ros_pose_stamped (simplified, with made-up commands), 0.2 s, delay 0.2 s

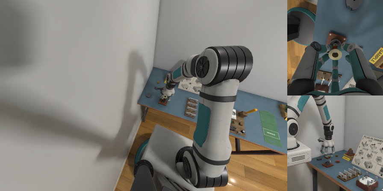R 478 236 947, -1 3 -100, 86 -51 -3, 45, tips 0 -27 147, 24 -8 148, 24 33 147, -14 19 147, -23 -8 147. Base. Camera 2 217 1738, 44 21 -87, 43 -90 0
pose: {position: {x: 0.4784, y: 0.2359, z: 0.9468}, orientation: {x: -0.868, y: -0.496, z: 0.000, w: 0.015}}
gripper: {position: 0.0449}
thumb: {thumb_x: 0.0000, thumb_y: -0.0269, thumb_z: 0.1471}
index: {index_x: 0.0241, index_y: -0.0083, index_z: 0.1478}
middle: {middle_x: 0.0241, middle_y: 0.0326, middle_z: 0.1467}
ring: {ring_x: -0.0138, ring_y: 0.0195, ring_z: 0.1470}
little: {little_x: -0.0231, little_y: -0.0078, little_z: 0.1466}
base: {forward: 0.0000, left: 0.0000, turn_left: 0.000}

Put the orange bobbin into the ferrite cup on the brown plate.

pose: {position: {x: 0.4784, y: 0.2367, z: 0.9346}, orientation: {x: -0.870, y: -0.492, z: 0.000, w: 0.019}}
gripper: {position: 0.0304}
thumb: {thumb_x: 0.0000, thumb_y: -0.0269, thumb_z: 0.1470}
index: {index_x: 0.0132, index_y: -0.0040, index_z: 0.1428}
middle: {middle_x: 0.0242, middle_y: 0.0325, middle_z: 0.1468}
ring: {ring_x: -0.0067, ring_y: 0.0107, ring_z: 0.1424}
little: {little_x: -0.0168, little_y: -0.0060, little_z: 0.1440}
base: {forward: -0.0001, left: 0.0000, turn_left: 0.000}
